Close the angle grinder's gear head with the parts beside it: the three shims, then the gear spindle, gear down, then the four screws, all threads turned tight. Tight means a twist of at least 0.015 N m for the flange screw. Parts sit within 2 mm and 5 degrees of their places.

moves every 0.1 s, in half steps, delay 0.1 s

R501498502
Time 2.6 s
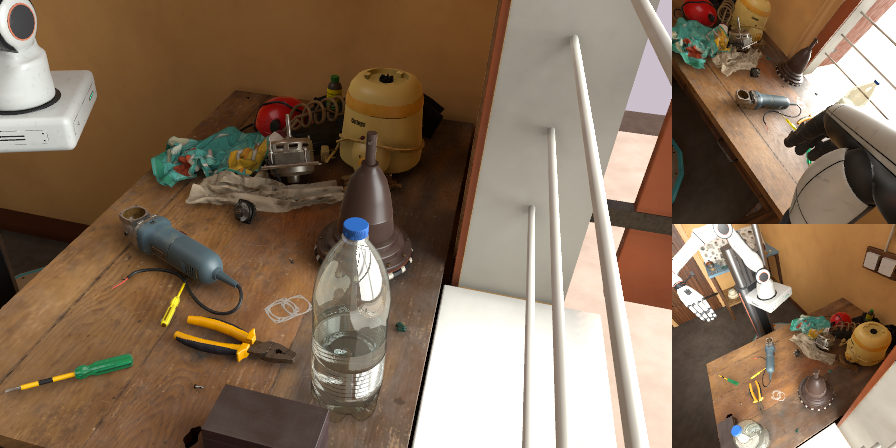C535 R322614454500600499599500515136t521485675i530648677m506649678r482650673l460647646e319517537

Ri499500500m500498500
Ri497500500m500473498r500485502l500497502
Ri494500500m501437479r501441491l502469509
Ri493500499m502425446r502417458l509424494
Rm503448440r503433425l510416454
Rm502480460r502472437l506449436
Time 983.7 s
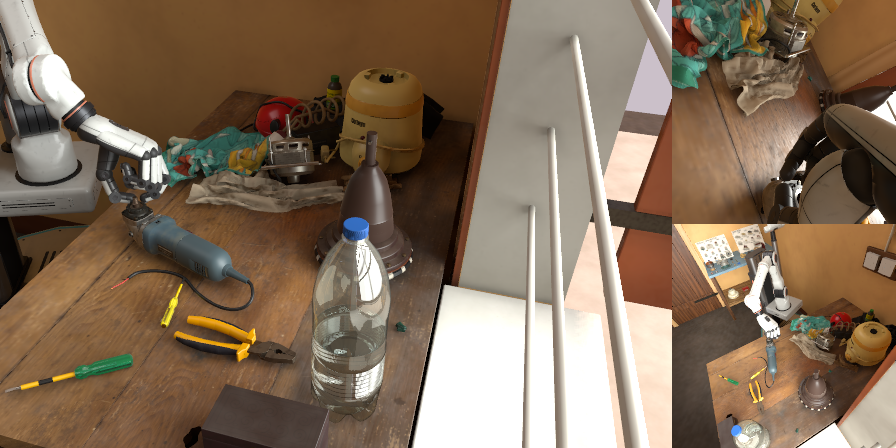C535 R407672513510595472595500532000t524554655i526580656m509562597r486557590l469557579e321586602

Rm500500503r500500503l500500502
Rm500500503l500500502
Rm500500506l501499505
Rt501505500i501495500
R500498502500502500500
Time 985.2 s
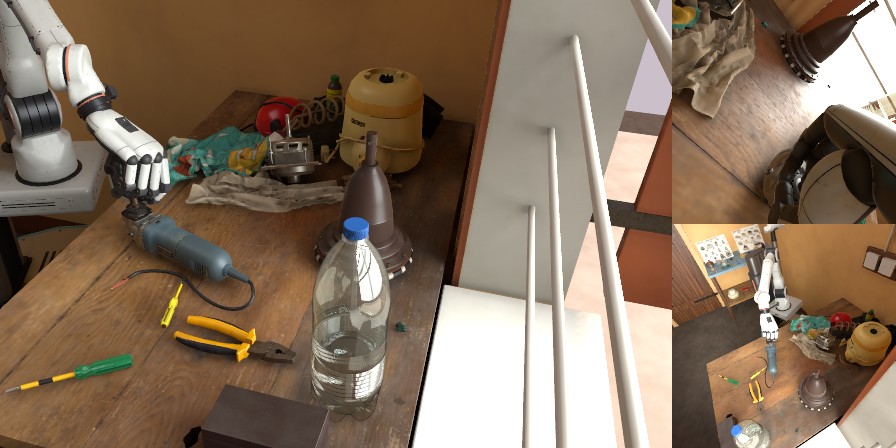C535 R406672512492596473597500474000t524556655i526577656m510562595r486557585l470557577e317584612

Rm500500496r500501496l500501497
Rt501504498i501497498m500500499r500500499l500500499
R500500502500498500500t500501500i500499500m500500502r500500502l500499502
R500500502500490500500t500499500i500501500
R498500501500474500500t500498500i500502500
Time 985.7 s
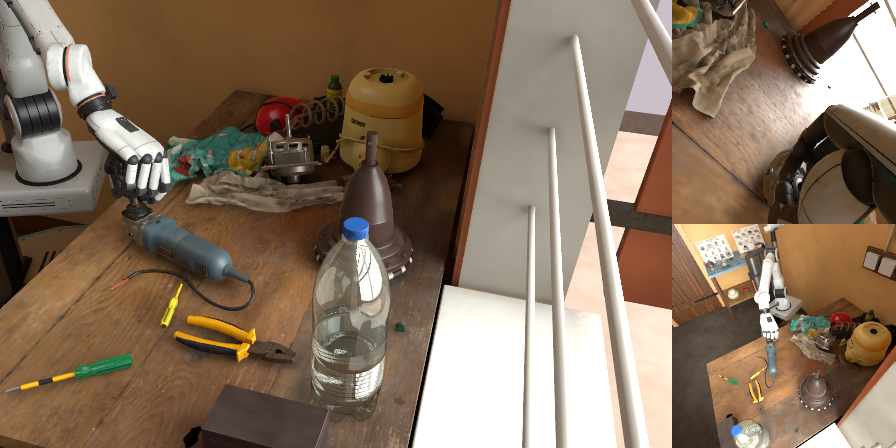C535 R406672512493596472597500477000t524556655i526577656m510562594r486557584l469557576e317584612

R497500503500460500500
R498500501502452500500m500500501r500500501
R498500500502448499500i499501500m500500506r500499503l500500502
R498498500502446499500m499500508r500499506l500500504
R498498500502454499500m499500503r499500506l500500504
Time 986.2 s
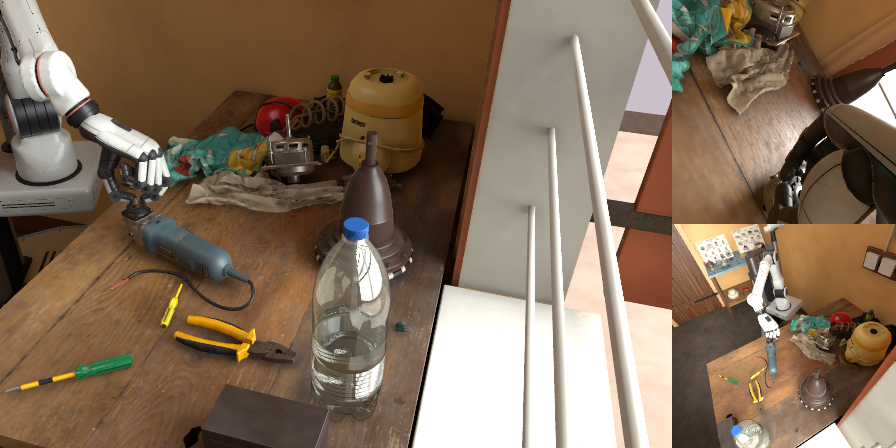C535 R407672513506595471597500522000t524554655i526580657m509561600r486557588l469557579e320586605

R500500500502474499500m499500503r499501505
R500500500502492500500m500500503r500500503l500500502
Rr500500502
Rm500501503l500499502
Rt500503500i500497500r500500501l501498502
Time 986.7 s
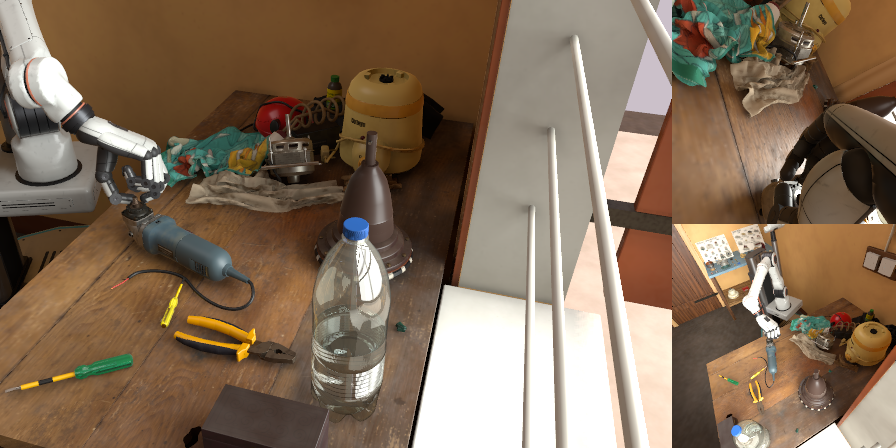C535 R407672512510596473594500534000t524554655i526580657m509561604r486557593l469556583e321587601

Rt500505500i501495500
R500500502500508500500
R500500502500526500500t500500499i500499500
R501500502500542500500t500502498i500498498m500500499r500501499l500500499
R501500502500550502500t501504497i501496497m500500496r500500496l501501497
R500500500498554501500t501506497i501495497m500500495r500500496l501501496
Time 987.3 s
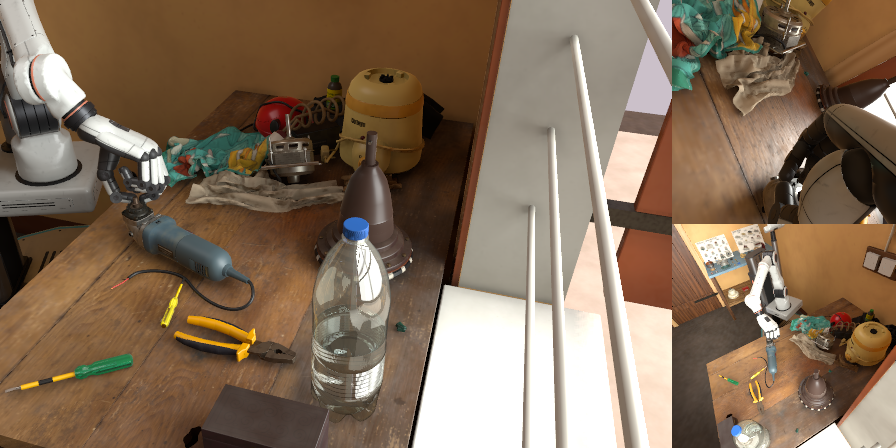C535 R407672512503596472599500511000t524556654i526578657m509562604r486557593l470555584e319585607

R500500500496550499500m500500495r500500496l501501496
R500498502496546499500m500500496r500500496l501501496
R502498500498530500500m500500496r500500496
Rm500500496r500501496l500501497
Rt502506497m500500496r500501496l500501497
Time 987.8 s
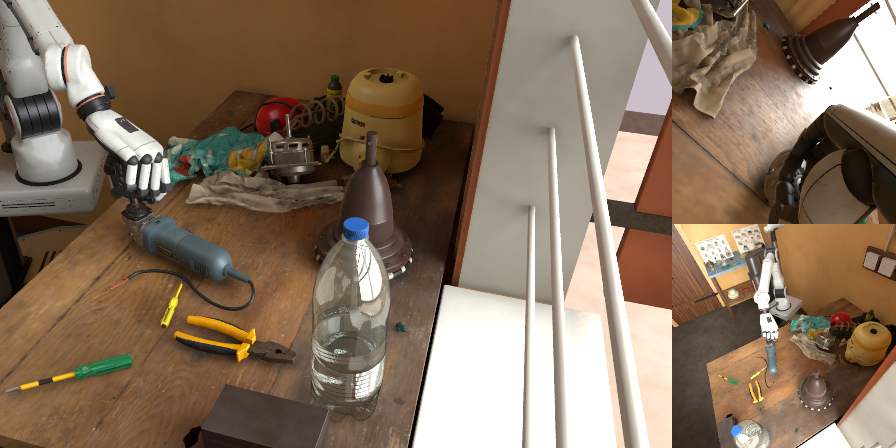C535 R406672512492596473596500473000t523556655i527577656m509562596r486557586l470557577e317584612

Rm500500496r500501496l500501497
Rm500500496r499501496l500501497
hold
Rm500502498r499502498l500501498
hold
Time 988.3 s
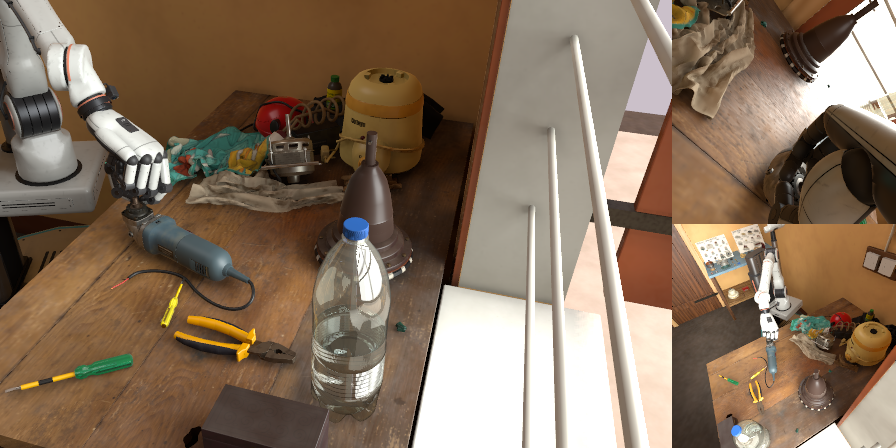C535 R406672512492596473596500474000t524556655i527577656m509563590r486559580l469559573e317584612

hold
Rt501504498i500497499
R500498500500494500500t500501500i500499500m500499500r500499500
R498500501500478500500t500499500i500501500
R498500501500464500500t500498500i500502500
R498500501500454500500l500500501
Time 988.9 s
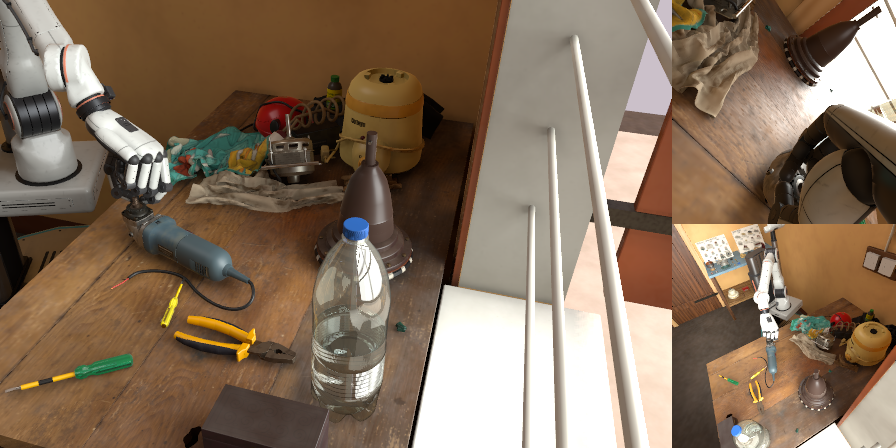C535 R406672512495596471599500485000t524555655i526578656m509563590r486559580l469559572e317585611

R498500501502448500500m500499503r500499503l500499502
R498498500502446499500i500501500m500499508l501496504
R500500500502446499500m500498510r500499508l501499505
R500500502502464499500m500500506r500499505l501499504
R498502501504484501500m500500503l501499508
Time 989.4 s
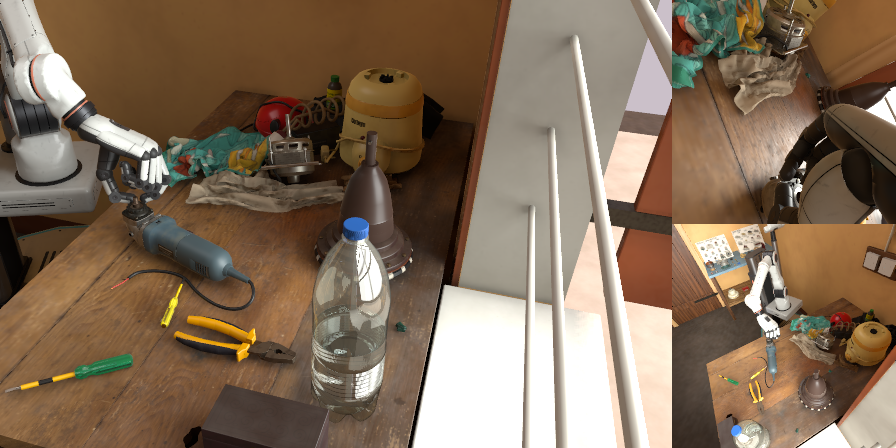C535 R407672512509595471595500532000t524554655i526580656m509561599r486557586l469557577e321586602

R500500502m500500503r500500503
Rm500500503r500500503l501499504
Rt501501500i500499500m499501505r500500505l500500502
R498498501500502500500t500505500i500495500
R498498501500504500500t500505500
